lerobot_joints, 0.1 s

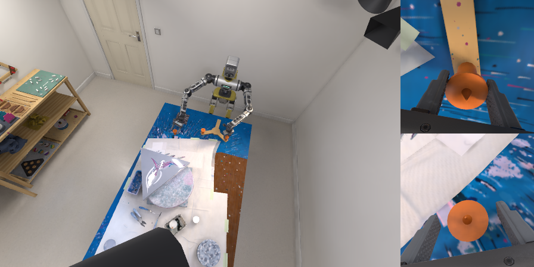R joints 65 43 -72 54 -133 44 42, 679 -424 818, 65 -21 -73, -31 -95 0, 76. L joints 78 18 -83 53 -102 86 -107, 582 148 826, 1 0 -100, -61 79 0, 48. Torso joints 363. Base. Camera 1725 28 2489, -55 -9 -83, -26 96 7
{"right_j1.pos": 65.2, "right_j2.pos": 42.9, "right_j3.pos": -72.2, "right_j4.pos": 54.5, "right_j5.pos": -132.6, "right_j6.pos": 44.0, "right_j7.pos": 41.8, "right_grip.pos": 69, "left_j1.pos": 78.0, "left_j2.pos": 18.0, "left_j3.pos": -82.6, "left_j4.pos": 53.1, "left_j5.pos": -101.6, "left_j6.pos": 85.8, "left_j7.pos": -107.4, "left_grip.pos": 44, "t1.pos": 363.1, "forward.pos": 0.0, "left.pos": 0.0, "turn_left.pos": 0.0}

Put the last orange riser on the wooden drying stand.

{"right_j1.pos": 65.1, "right_j2.pos": 41.7, "right_j3.pos": -72.2, "right_j4.pos": 52.3, "right_j5.pos": -132.4, "right_j6.pos": 42.9, "right_j7.pos": 41.0, "right_grip.pos": 69, "left_j1.pos": 78.0, "left_j2.pos": 18.0, "left_j3.pos": -82.6, "left_j4.pos": 53.0, "left_j5.pos": -101.6, "left_j6.pos": 85.7, "left_j7.pos": -107.3, "left_grip.pos": 35, "t1.pos": 363.1, "forward.pos": 0.1, "left.pos": 0.0, "turn_left.pos": 0.0}
